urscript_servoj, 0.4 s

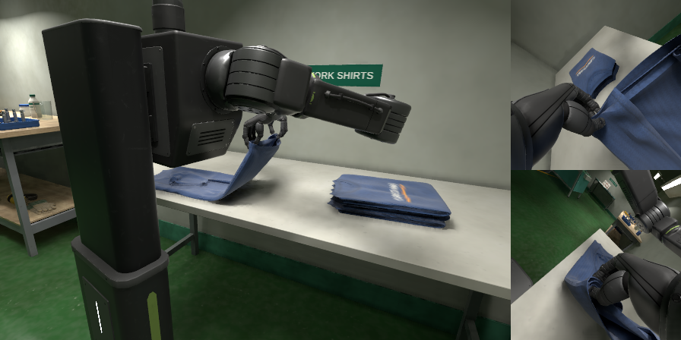R joints 72 35 -76 121 94 -62 -23, 358 23 216, -2 7 -100, -23 97 7, 0, tips 13 36 102, 17 48 105, 3 49 105, -11 45 103, -23 46 91. L joints 77 33 -72 84 93 -70 -28, 565 72 215, -2 7 -100, -26 96 7, 5, tips 14 -33 103, 17 -51 105, 3 -50 104, -11 -46 102, -24 -47 92. Torso joints 752. Base. Camera -333 -526 408, 75 59 -30, 62 -79 1
servoj([1.2633, 0.6086, -1.3221, 2.1056, 1.6427, -1.0836, -0.3949]) # right
rq_move(254) # right
set_thumb([0.013, 0.036, 0.102]) # right
set_index([0.017, 0.048, 0.105]) # right
set_middle([0.003, 0.049, 0.105]) # right
set_ring([-0.011, 0.045, 0.103]) # right
set_little([-0.023, 0.046, 0.091]) # right
servoj([1.3413, 0.5725, -1.2572, 1.4624, 1.6152, -1.2157, -0.4877]) # left
rq_move(240) # left
set_thumb([0.014, -0.033, 0.103]) # left
set_index([0.017, -0.051, 0.105]) # left
set_middle([0.003, -0.050, 0.104]) # left
set_ring([-0.011, -0.046, 0.102]) # left
set_little([-0.024, -0.047, 0.092]) # left
set_torso([0.752])
set_base([0.000, 0.000, 0.0000])

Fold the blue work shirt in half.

servoj([1.3127, 0.5188, -1.3155, 2.0891, 1.6330, -1.0961, -0.3026]) # right
rq_move(255) # right
set_thumb([0.015, 0.048, 0.097]) # right
set_index([0.017, 0.040, 0.102]) # right
set_middle([0.003, 0.045, 0.103]) # right
servoj([1.3908, 0.6533, -1.2719, 1.5099, 1.6846, -1.2386, -0.5044]) # left
rq_move(255) # left
set_thumb([0.015, -0.046, 0.098]) # left
set_index([0.017, -0.040, 0.101]) # left
set_middle([0.003, -0.046, 0.103]) # left
set_ring([-0.011, -0.045, 0.102]) # left
set_torso([0.754])
set_base([0.000, 0.000, -0.0002])
